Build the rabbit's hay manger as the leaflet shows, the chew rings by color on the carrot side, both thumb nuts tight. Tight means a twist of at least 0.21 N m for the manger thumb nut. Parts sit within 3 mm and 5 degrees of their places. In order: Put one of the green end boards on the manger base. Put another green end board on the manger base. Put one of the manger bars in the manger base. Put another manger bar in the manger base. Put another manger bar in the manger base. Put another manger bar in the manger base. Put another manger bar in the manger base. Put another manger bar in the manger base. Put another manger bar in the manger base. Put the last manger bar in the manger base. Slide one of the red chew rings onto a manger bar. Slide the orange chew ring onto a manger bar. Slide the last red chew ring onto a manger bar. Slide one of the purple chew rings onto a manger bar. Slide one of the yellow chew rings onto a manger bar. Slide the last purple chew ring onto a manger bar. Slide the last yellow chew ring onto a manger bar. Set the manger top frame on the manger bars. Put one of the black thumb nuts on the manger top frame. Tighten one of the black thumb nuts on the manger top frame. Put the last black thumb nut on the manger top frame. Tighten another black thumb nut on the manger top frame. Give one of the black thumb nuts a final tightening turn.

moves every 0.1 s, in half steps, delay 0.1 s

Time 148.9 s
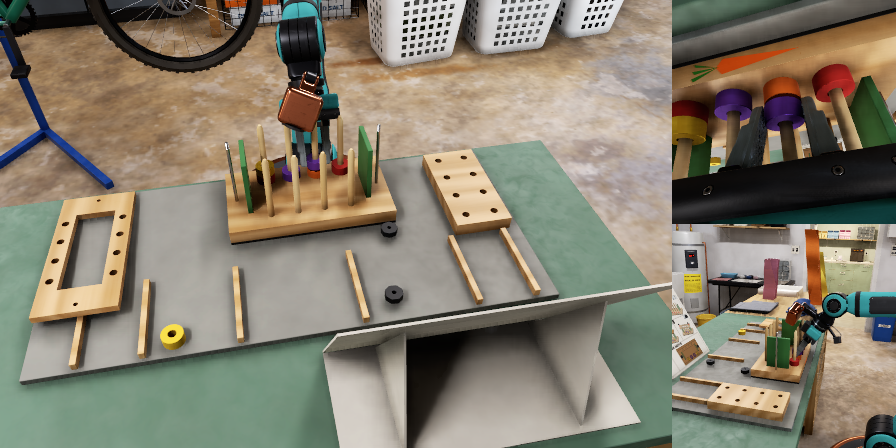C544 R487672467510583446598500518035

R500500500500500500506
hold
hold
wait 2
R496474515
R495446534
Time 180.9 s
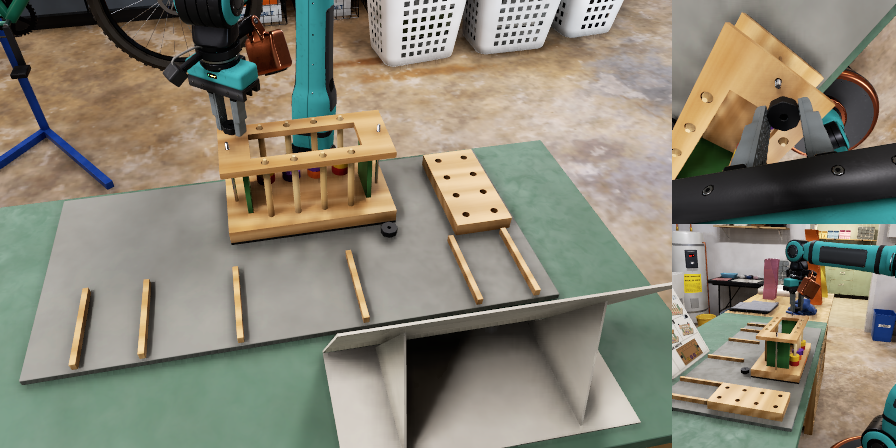C544 R452641453500600501413500549029

R486506473
R488510477
R492510486
R496510495
hold
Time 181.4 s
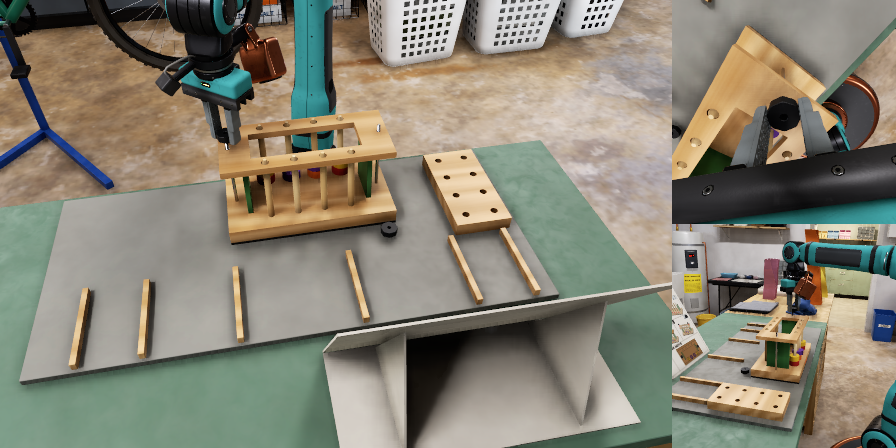C544 R450643449500600501413500549029

hold
hold
hold
R500502503
R500506503
R500510503
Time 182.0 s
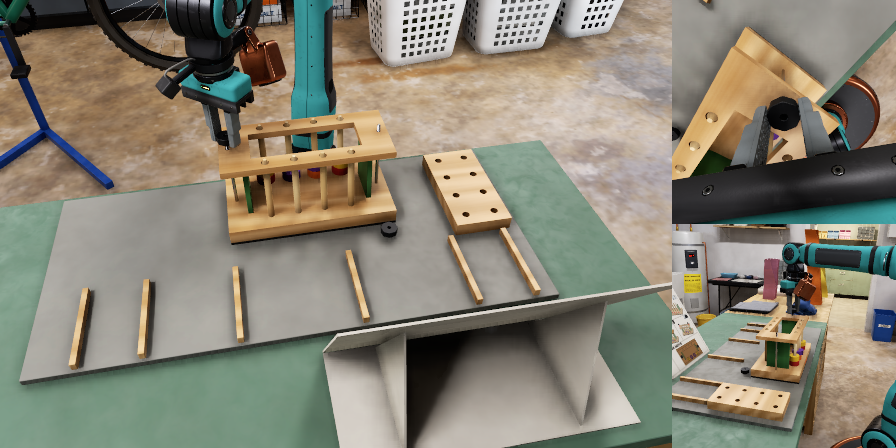C544 R450644449500600501413500549029

R501510502500506500500
R501508502500544500500
R501504502500588500500
R500500503498626501500
R500500503500646500500
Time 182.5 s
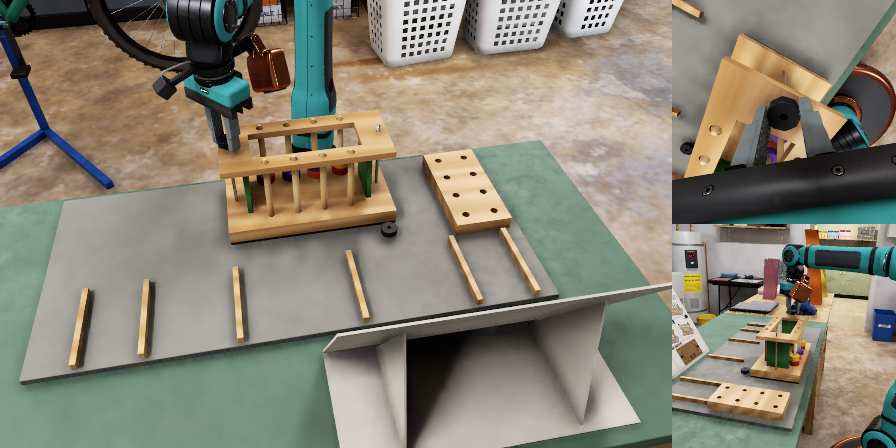C544 R450645448500600501427500569029

R500500503500652500500
R500500503500656500500
R500500503500656500500
R500500503500656500500
R500500503500656500500
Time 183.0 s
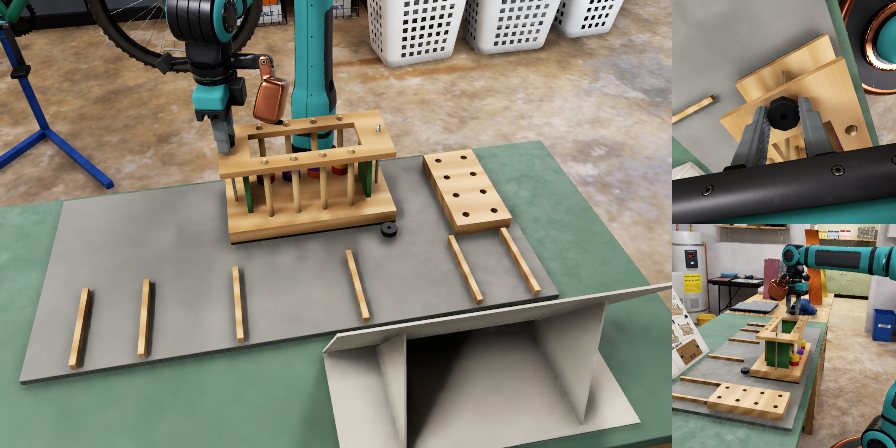C544 R450645448500600500517500598029

R501500504500656500500
R501500504500656500500
R501500504500656500500
R501500504500656500500
R501500504500656500500
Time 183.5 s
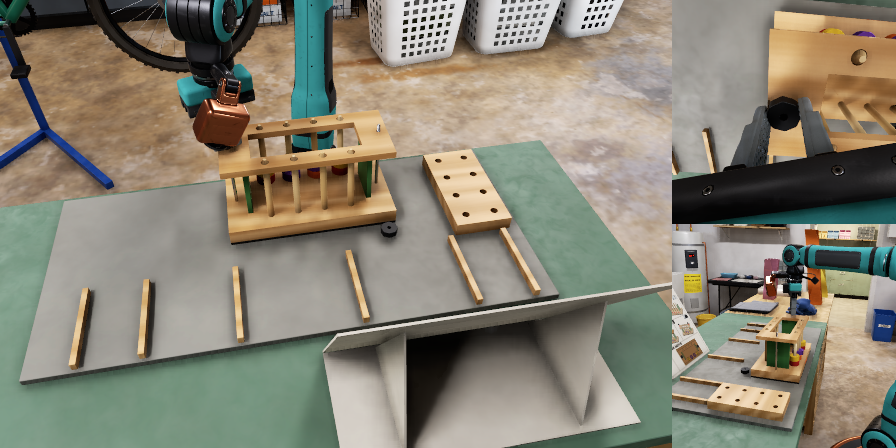C544 R450645448500600500593500538029

R501500504500656500500
R501500504500656500500
R501500504502656499500
R502500506502656499500
R502500506502656499500
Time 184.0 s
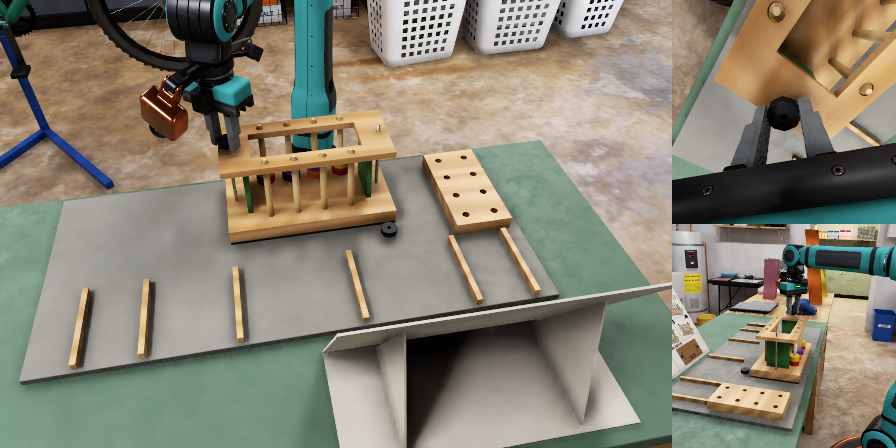C544 R449645448500600499587500450029

R502500506500656500500
R504500505500656500500
R502500503500656500500
R502500503500656500500
R502500503499656498500
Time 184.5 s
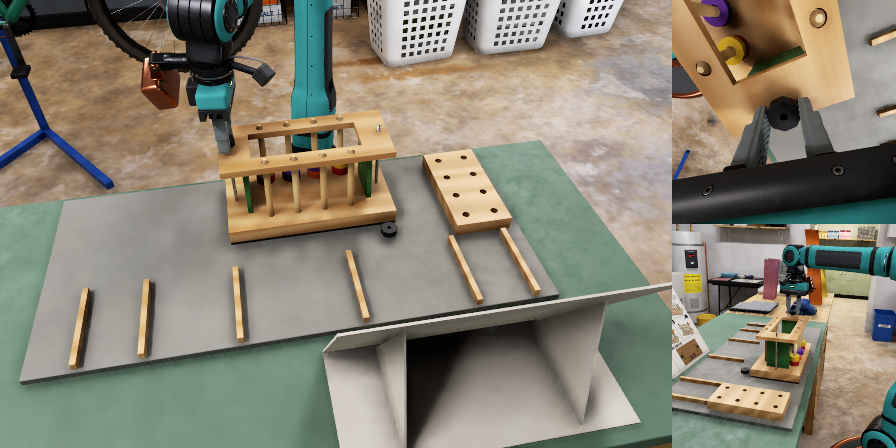C544 R449645448499600500493500400029

R502500503499656498500
R502500503499656498500
R502500503499656498500
R502500503499656498500
R502500503499636498500
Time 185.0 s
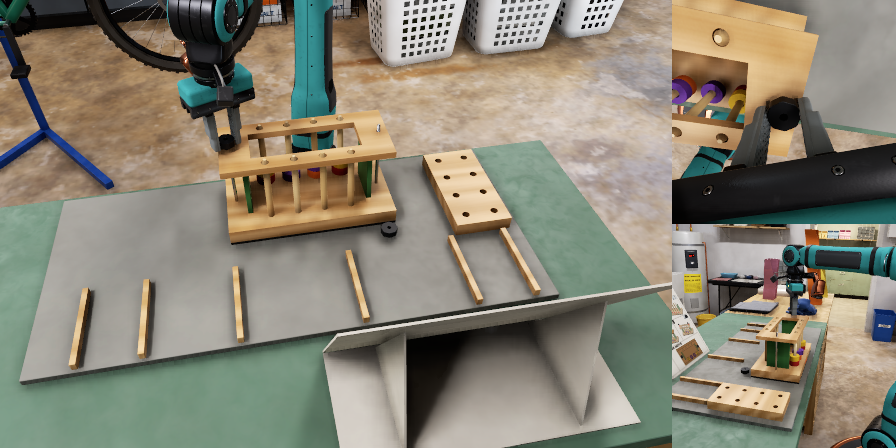C544 R449646448499600500412499453029

R501500502500594500500
hold
hold
hold
hold
